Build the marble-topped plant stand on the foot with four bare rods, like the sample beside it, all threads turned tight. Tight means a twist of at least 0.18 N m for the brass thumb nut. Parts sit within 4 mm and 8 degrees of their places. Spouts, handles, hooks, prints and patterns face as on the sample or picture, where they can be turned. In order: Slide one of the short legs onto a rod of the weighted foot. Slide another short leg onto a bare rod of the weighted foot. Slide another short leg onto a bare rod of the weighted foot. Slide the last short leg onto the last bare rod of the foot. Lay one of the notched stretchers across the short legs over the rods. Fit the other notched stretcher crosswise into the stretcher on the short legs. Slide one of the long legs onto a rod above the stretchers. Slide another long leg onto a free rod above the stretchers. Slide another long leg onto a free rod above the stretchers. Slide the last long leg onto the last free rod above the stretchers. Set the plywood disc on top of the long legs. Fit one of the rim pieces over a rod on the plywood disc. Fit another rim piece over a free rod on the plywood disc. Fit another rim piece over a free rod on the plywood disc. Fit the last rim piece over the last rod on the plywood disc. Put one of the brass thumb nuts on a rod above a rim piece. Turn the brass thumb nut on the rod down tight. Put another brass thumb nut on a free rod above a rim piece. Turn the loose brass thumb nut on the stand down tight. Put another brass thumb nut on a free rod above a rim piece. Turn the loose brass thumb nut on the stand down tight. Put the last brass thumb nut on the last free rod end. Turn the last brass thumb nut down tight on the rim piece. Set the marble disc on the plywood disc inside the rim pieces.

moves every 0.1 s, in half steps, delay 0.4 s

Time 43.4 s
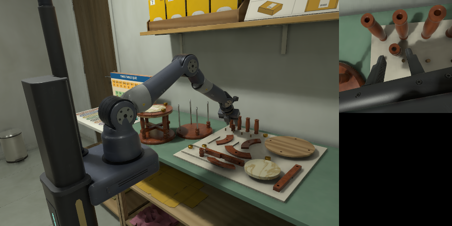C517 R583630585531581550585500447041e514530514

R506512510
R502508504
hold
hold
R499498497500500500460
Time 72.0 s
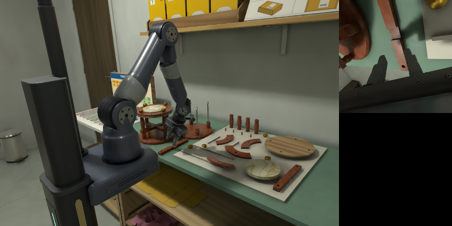C517 R490629539474593525566536434040e487493506

R497510501482500483500
R498506499490500490500
hold
hold
R501500498
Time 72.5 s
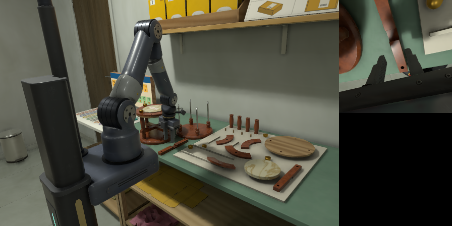C517 R488630541497600502570504429040e475492514

R501502498
R501516498
R501530498
R499536497
R499536497
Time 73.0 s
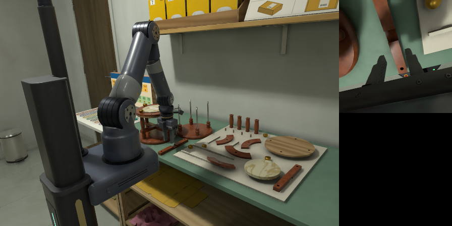C517 R488631541500600499570499429040e475493515

R501534498
R501526498
R499514497
hold
hold
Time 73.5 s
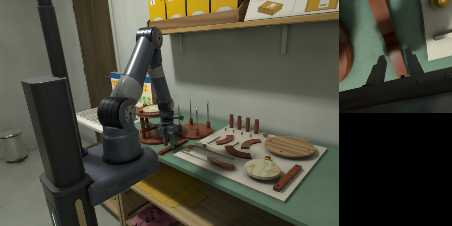C517 R488640541500600499570500429040e478500520

R501498498500500500460
hold
hold
hold
hold
